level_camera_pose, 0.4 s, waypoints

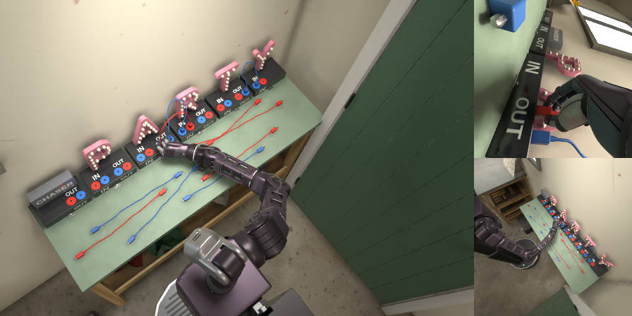R -124 1371 677, -58 38 72, -81 -32 -49, 7, tips 8 29 104, 21 49 106, 5 49 106, -8 35 47, -18 35 43. Base. Camera 2285, 10 90 42, 99 -11 0
R469843419442538572419468451007t500500500i500500500m500500500r500500500l500500500 B500500500

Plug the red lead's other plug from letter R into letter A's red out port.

R473841415444541572417469454025t503492500i499510499m500510499r500499505l501498504
